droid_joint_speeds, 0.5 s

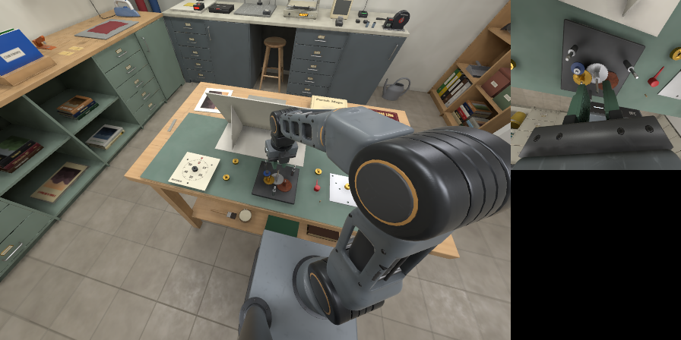R joints -31 10 115 -1 55 5, 392 195 129, 1 -1 -100, 44 -90 1, 23. Torso joints 474. Camera 9 184 630, 55 14 -83, 25 -97 0

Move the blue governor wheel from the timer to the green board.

[-0.14, 0.20, -0.02, 0.00, -0.19, 0.08, 0.75, 0.000]
